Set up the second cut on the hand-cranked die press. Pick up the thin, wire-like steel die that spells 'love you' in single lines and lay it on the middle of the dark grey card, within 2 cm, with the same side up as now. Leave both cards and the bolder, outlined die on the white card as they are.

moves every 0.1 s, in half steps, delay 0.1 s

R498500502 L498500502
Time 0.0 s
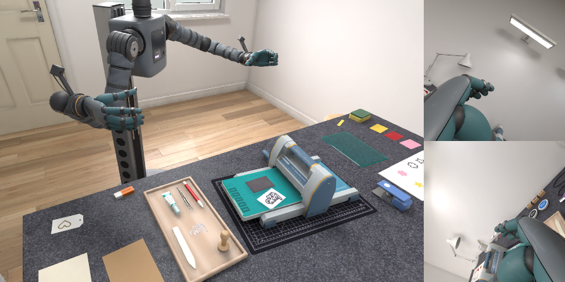C534 R452583416594489533534508406096t515488623i521606624m504606625r487607622l472604602e411630472 L556585535474498403412542522096t515512623i521394624m504394625r487393622l472396602e495595625

Rm500498500
Ri498500500m500481499r500489501l500498501
Ri496500500m500456485r500458494l502476507
Ri495500500m502445462r502437467l506446496
Rm502460457r503450448l507440468 L498498502
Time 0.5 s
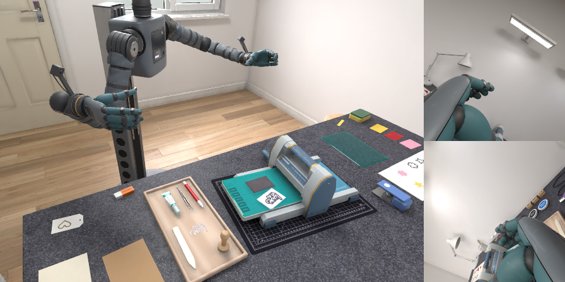C534 R452583416594489533534508406080t515488623i517606624m504560608r488561613l474576609e411630472 L556586535474498403412542522096t515512623i521394624m504394625r487393622l472396602e495595625

Ri498500500m502483470l505463455
Rr501497480l501490465
Rm500499494l500500486
Ri500499500m500500495r500501495l500501494
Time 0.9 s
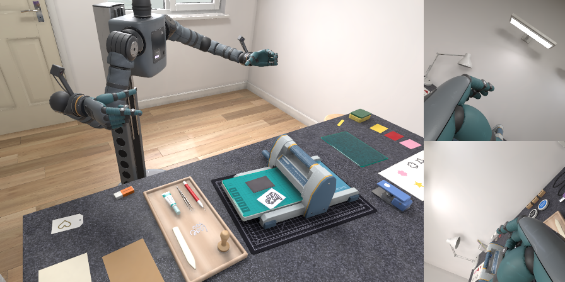C534 R452583416594489533534508406071t515488623i515605624m506543578r490539570l478539563e411630472 L556585535475498403412542522096t515512623i521394624m504394625r487393622l472396602e495595625

R500500500498500502500t500506501i500494501
R505502497493502507500t500511501i500489501
R509508491488504514500t500512501i500486498
R514512490483504520500t500511499i500486492
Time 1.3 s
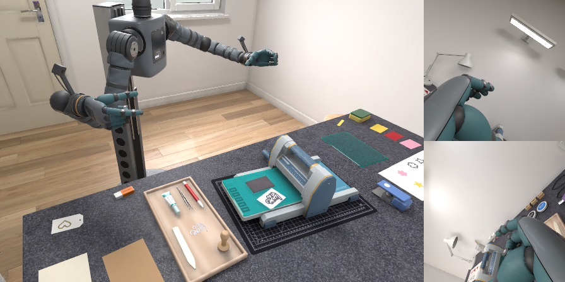C534 R453584414595496532532505405055t515498624i515593625m506543574r490540566l478539560e410629471 L556585535475498403412542522096t515512623i521394624m504394625r487393622l472396602e495595625

R516516488480504523500t500511493i500486485
R519518485480506525500t500513485i500489486
R519518485478508527500t501510484i500497492
R521518485478508527500t500503491i501497497
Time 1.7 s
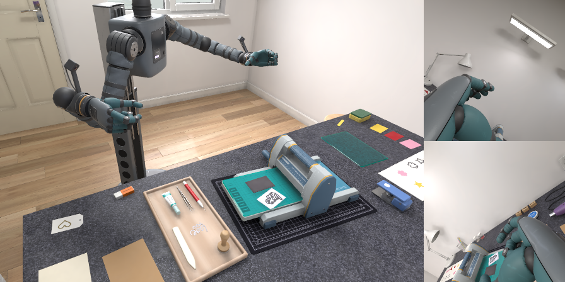C534 R458589411594519527528496404031t516514611i516577609m506543574r490540566l479539560e408628469 L556585535475498403412542522096t515512623i521394624m504394625r487393622l472396602e495595625

R521520485478506527500t500502497i500501500
R521520485478506527500t500505500i501495499m500500499r500500499l500500499
R521520485478506527500t500503498i500499499m500501500r499500500l501500500
R521520485478508525500t500505498i500496498m500500499r500500499
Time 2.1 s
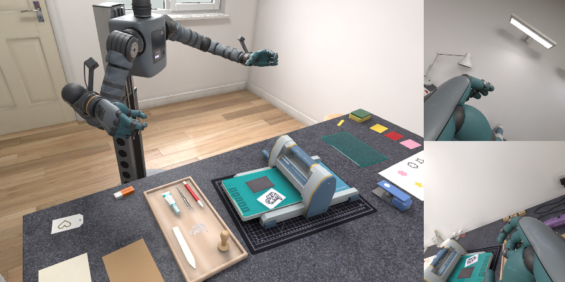C534 R463594407589542517526485405026t516518608i516575608m506544574r490540566l479539559e406626467 L556585535475498403412542522096t515512623i521394624m504394625r487393622l472396602e495595625

R523522485478508525500t501510497i501492497m500500497r500500497l500500498
R523522485478506527500t500500499i500499500m500500501r501500500l500499500
R523524485478506527500t500496500i499504501r500500501l500500501
R523526485478508525500i499506502m500500502
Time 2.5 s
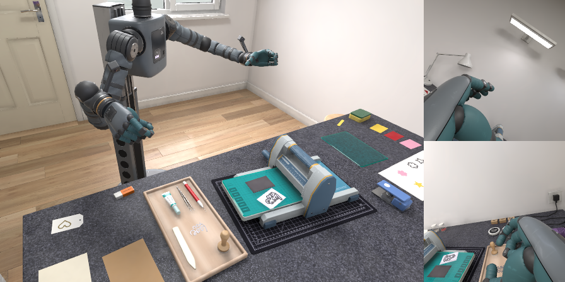C534 R468600402579561504525474407022t516521606i517573607m506544574r490540565l479539559e406626466 L556585535475498403412542522096t515512623i521394624m504394625r487393622l472396602e495595625

R525526484478508525500
R525526484478506527500
R525528482478506527500
R525530482478508525500
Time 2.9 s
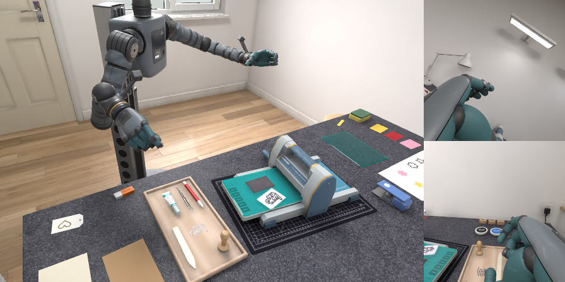C534 R473607398565576489527464411027t516518606i516576608m506544574r490540566l479539560e406625465 L556585535475498403412542522096t515512623i521394624m504394625r487393622l472396602e495595625

R527532482478508525500
R527536480478508525500
R528538478476506525500
R530540478476506525500
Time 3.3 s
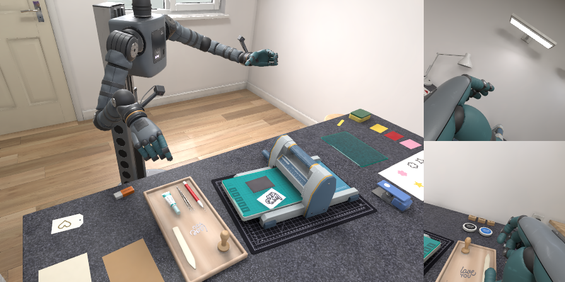C534 R479616392548583472531454417027t516518606i516576608m506544574r490540566l479539560e409626464 L556585535475498403412542522096t515512623i521394624m504394625r487393622l472396602e495595625

R530546474476508525500
R531554468476508525500
R534560467477506521500
R532564465477506517500
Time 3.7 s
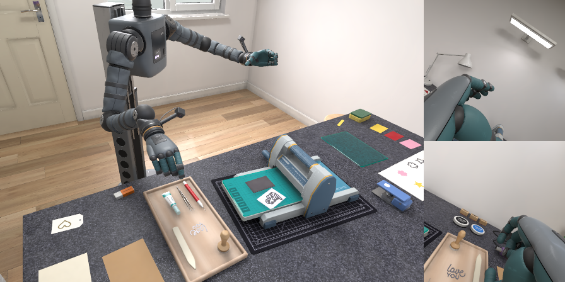C534 R486628384531584455536446424027t516518606i516576608m506544574r490540566l479539560e416628466 L556585535475498403412542522096t515512623i521394624m504394625r487393622l472396602e495595625

R525556470484504510500
R518542478491502505500
R508526487494502501500
hold
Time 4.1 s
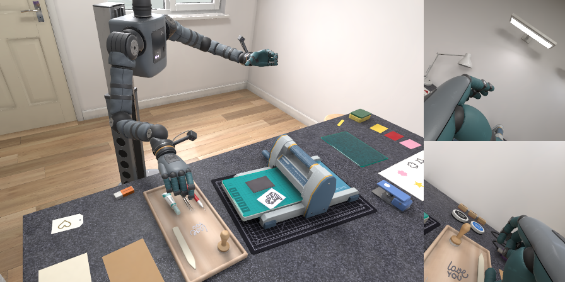C534 R490638379525581447537441428027t516518606i516576608m506544574r490540566l479539560e422629468 L556585535475498403412542522096t515512623i521394624m504394625r487393622l472396602e495594625

hold
hold
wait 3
R496498501
hold
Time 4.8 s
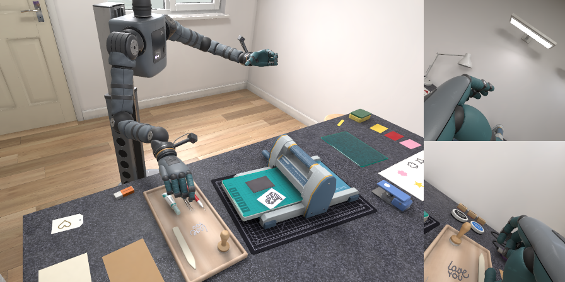C534 R490638379525581447537441428027t516518606i516576608m506544574r490540566l479539560e422629468 L556585535475498403412542522096t515512623i521394624m504394625r487393622l472396602e495594625

hold
R498498500502500500500
R500500500506500503500
R504502499509500506500
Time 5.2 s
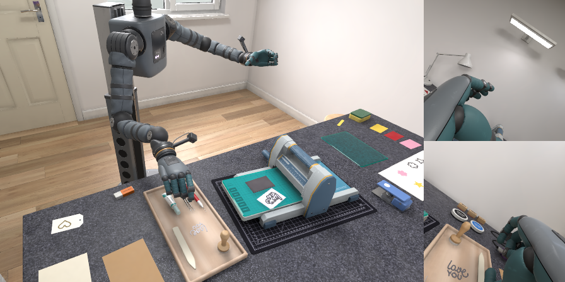C534 R490638379525582448537443427027t516518606i516576608m506544574r490540566l479539560e422629467 L556585535475498403412542522096t515512623i521394624m504394625r487393622l472396602e495594625

R507506495513500508500
R511510494519500511500
R513514492522500514500
R513516492526498516500
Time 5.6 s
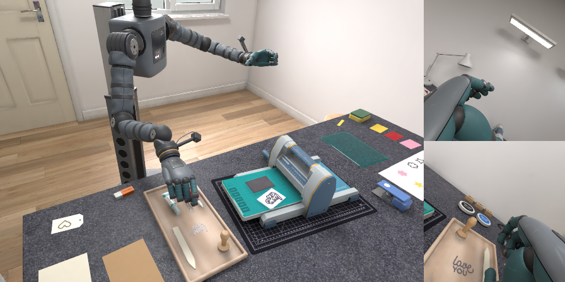C534 R492641377517590460542456420027t516518606i516576608m506544574r490540566l479539560e426625460 L556585535475498403412542522096t515512623i521394624m504394625r487393622l472396602e495595625

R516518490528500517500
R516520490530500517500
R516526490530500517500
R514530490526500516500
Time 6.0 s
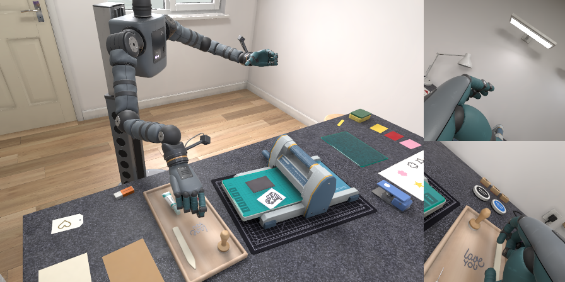C534 R496646376505598481546481413027t516518606i516576608m506544574r490540566l479539560e435618452 L556585535475498403412542522096t515512623i521394624m504394625r487393622l472396602e495594625

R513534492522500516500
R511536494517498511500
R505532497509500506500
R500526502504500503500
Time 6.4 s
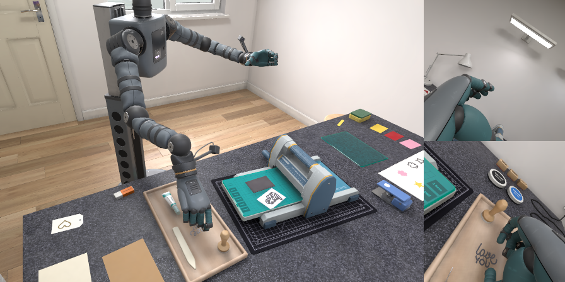C534 R498654374496600495547497412027t516518606i516576608m506544574r490540566l479539560e443612448 L556585535475498403412542522096t515512623i521394624m504394625r487393622l472396602e495594626

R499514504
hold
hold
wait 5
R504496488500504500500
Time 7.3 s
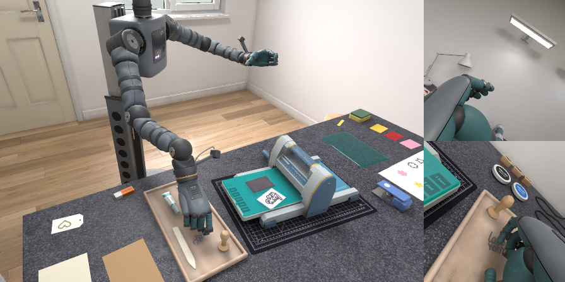C534 R498656374496600495547497412027t516518606i516576608m506544574r490540566l479539560e443612448 L556585535475498403412542522096t515512623i521394624m504394625r487393622l472396602e495594626

R508496473500508500500
R510502465500512500500
R507512467500514500500
R503516482
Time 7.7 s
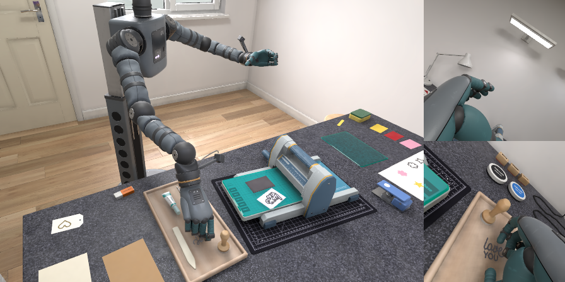C534 R500657368495600496541498409027t516518606i516576608m506544574r490540566l479539560e451602444 L556585535475498403412542522096t515512623i521394624m504394625r487393622l472396602e495594626

R498516498500504500500
R497510504
R497502504
hold
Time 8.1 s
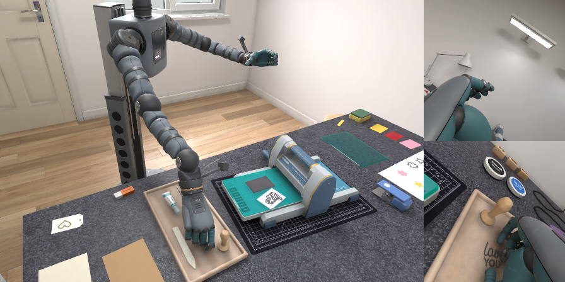C534 R500660366495600496538498408027t516518606i516576608m506544574r490540566l479539560e454599443 L556585535475498403412542522096t515512623i521394624m504394625r487393622l472396602e495594626

hold
hold
hold
R495500507
hold
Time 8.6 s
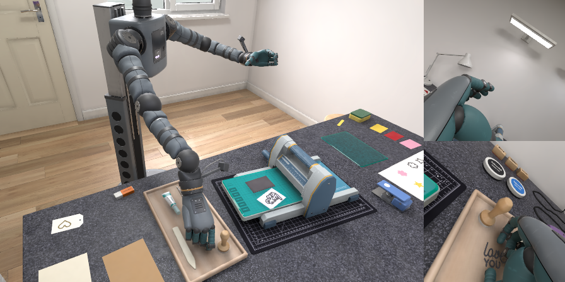C534 R500660366495600496538498408027t516518606i516576607m506544574r490540566l479539560e453599444 L556585535475498403412542522096t515512623i521394624m504394625r487393622l472396602e495594626

hold
hold
R495502503t501504500i501495500
R495504503
R495504503
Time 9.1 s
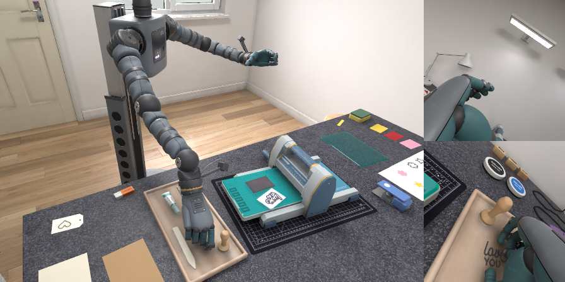C534 R500660366495600496538498408024t516519606i517574607m506544574r490540566l479539560e453599443 L556585535475498403412542522096t515512623i521394624m504394625r487393622l472396602e495594625

Rt500503500i500495500
hold
R495504503i500496500
Rt501503501i501496501
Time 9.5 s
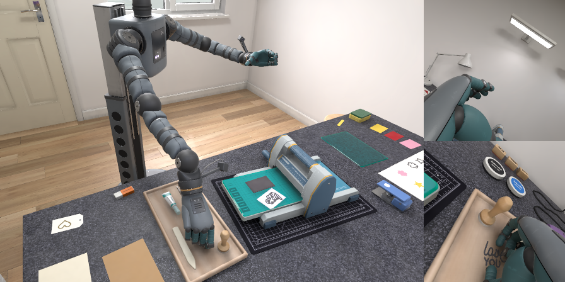C534 R500660366495600496538498408019t516522606i517569607m506544574r490540566l479539560e454599443 L556585535475498403412542522096t515512623i521394624m504394625r487393622l472396602e495595625

Rt501504501i501496501
Ri501496501
Rt500501499i500499499l500500499
Rt500503499i500497499m500500497r500500498l500500497
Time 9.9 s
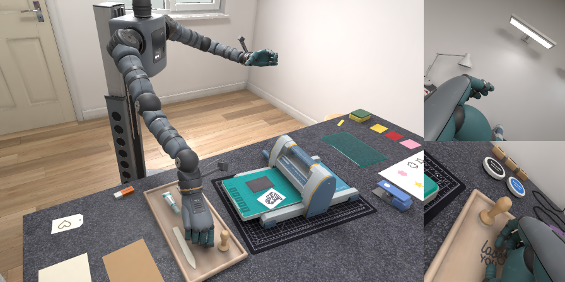C534 R500660366495600496538498408017t517523606i518567608m506544574r490540566l479539559e454599443 L556585535475498403412542522096t515512623i521394624m504394625r487393622l472396602e495594625

Rr500500497
Ri500497499m500500497r500500497l501500497
Rt500502499m500500497r500500497l501501498
hold
Rm500500497r500501498l500501498
R495504503
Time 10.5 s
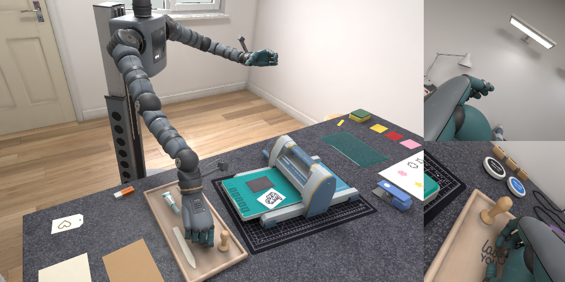C534 R500660366495600496538498408016t517524606i517567608m506544569r490540561l479540555e454599443 L556585535475498403412542522096t515512623i521394624m504394625r487393622l472396602e495595625

R495494503
R497478504m500500498r500501498l500500499
R501448504498498500500
R504426511498496500500
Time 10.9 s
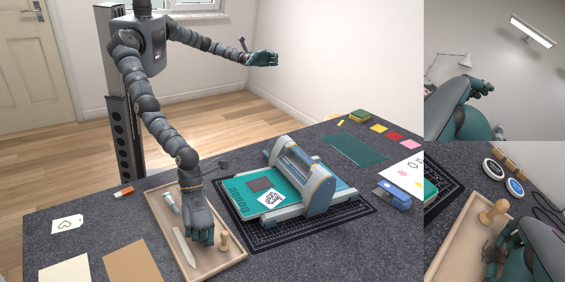C534 R500655366495600496539498408016t517524607i517568608m506544566r490541559l478541554e452601444 L556585535474498403412542522096t515512623i521394624m504394625r487393622l472396602e495594625

R517412523500492500500
R531410535500488500500
R549426552500484500500
R563444565502482500500
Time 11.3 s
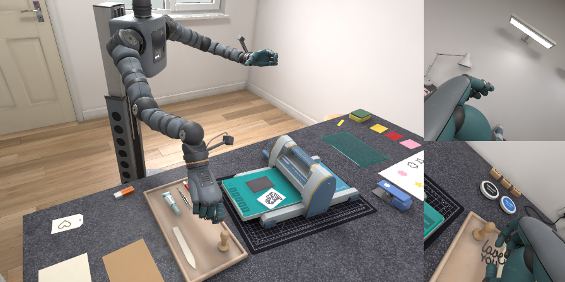C534 R507638374495600495547498412016t517524607i517568608m506544566r490542559l478541554e452603445 L556585535475498403412542522096t515512623i521394624m504394625r487393622l472396602e495594626

R572464572502484498500
R573480574500484498500
R575494577500484500500
R573504576500486500500
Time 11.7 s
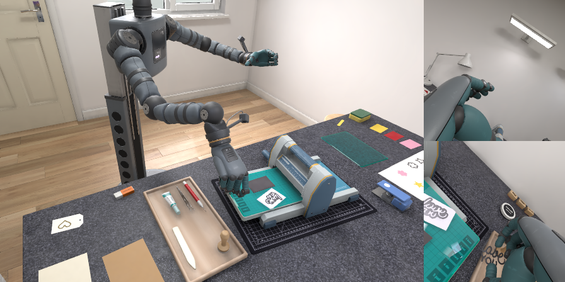C534 R526633392496600495558498419016t517524607i517568608m506544566r490542559l478541554e460603451 L556585535474498403412542522096t515512623i521394624m504394625r487393622l472396602e495594626

R575516577500488500500
R572524572500488500500
R563534563502490498500
R550542552500492498500
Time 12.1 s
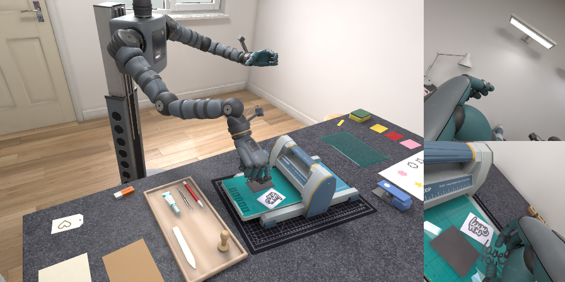C534 R540638405496600495564499423016t517524607i517568608m506544566r490542559l478541554e468602458 L556585535475498403412542522096t515512623i521394624m504394625r487393622l472396602e495594626

R531540535
R513532518500498500500
R503518507
hold
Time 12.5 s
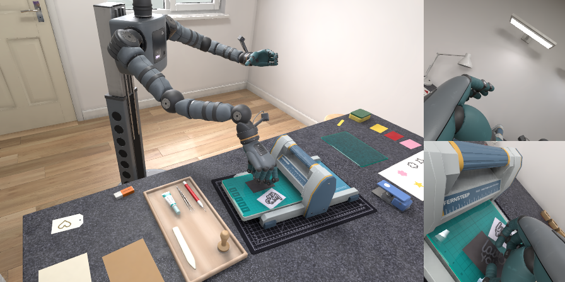C534 R545645410496600495566499425016t517524607i517568608m506544566r490542559l478541554e471602461 L556585535475498403412542522096t515512623i521394624m504394625r487393622l472396602e495594626

hold
R496498501
R496500501
R496506499
R494512497
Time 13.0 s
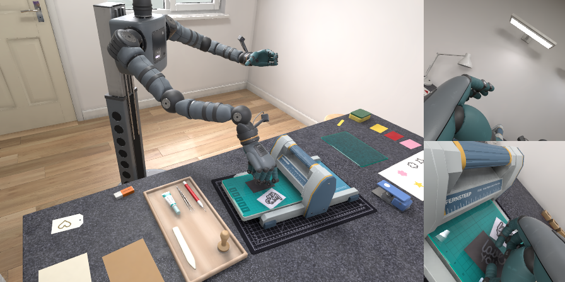C534 R545646410497600495566498425016t517524607i517568608m506544566r490542559l478541554e471602461 L556585535475498403412542522096t515512623i521394624m504394625r487393622l472396602e495594626

R494512497
R496512499
hold
hold
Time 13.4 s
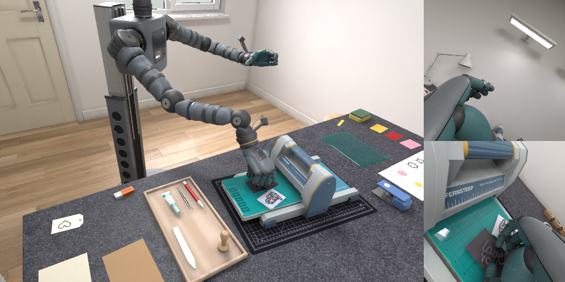C534 R545649409497600495566498425016t517524607i517568608m506544566r490542559l478541554e471602461 L556585535475498403412542522096t515512623i521394624m504394625r487393622l472396602e495594626

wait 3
R496498499
hold
R496498499
hold
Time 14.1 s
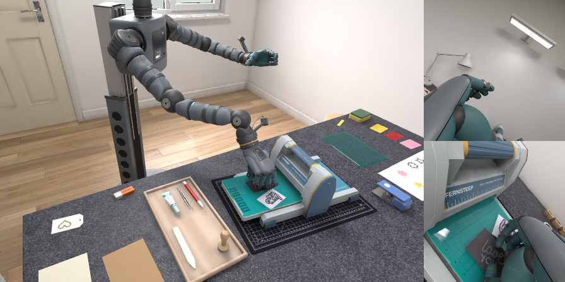C534 R545649409497600495566498425016t517524607i517568608m506544566r490542559l478541554e471602461 L556585535475498403412542522096t515512623i521394624m504394625r487393622l472396602e495594626

hold
R498496502t499501499i500498499
Rt500501500i500499500
R496494501t500499500i500501500
R496490501t500498500i500502500
R496480501498500498500t500497500i500503500
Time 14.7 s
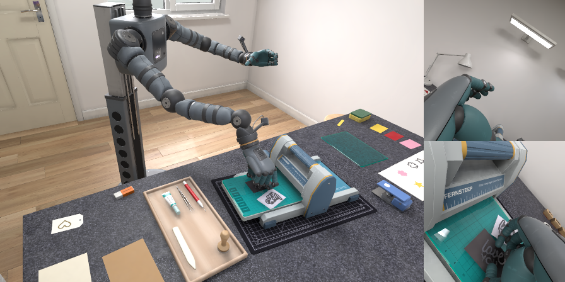C534 R545648409497600495566498425017t516524607i517568608m506544566r490542559l478541554e471602461 L556585535475498403412542522096t515512623i521394624m504394625r487393622l472396602e495594626

R493468503497500493500t500496500i499505500m500500504r500500502l500499502
R489458504492500487500m500500506r500500503l500499504
R487452508485500479500m500500506r500500504
R482452511482500473500m500500504l501500504
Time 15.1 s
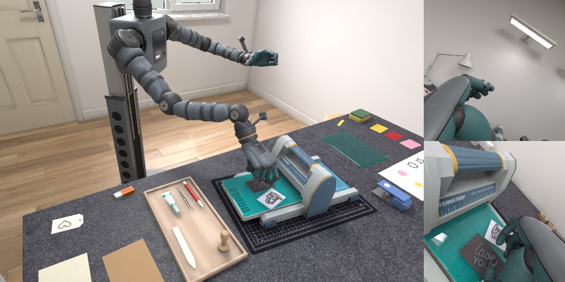C534 R545640409504599490566489425023t517520607i516573608m506543571r490541561l478539556e465609462 L556585535474498403412542522096t515512623i521394624m504394625r487393622l472396602e495594626

R477454515480500471500r500500502l500500502
R473458518478500472500m500500502r500500502
R468464521480500473500m500500501l500500501
R464470525480500471500r500499501
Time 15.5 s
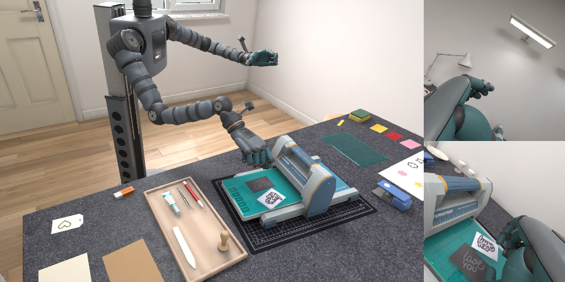C534 R541630412525593474561464429024t517520607i516573608m506543574r490541564l478539559e453620465 L556585535474498403412542522096t515512623i521394624m504394625r487393622l472396602e495594626

R461474528480500471500r500499501
R459480530480500473500
R457486530482500475500e438532531
R464490525485500479500
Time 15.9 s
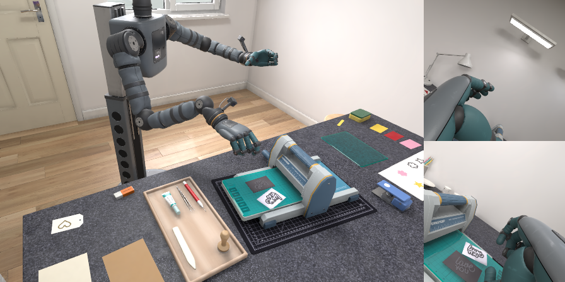C534 R533625418544581461550442436024t517520607i516573608m506543574r490540565l478539560e439629472 L556585535474498403412542522096t515512623i521394624m504394625r487393622l472396602e495594626

R473494518490500486500
R485498508495500493500
hold
hold
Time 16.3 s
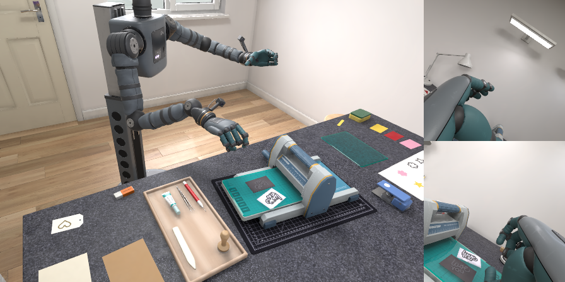C534 R528623421551574456545433441024t517520607i516573608m506543574r490540565l478539560e433631475 L556585535474498403412542522096t515512623i521394624m504394625r487393622l472396602e495594625

hold
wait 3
R500500500
hold
hold
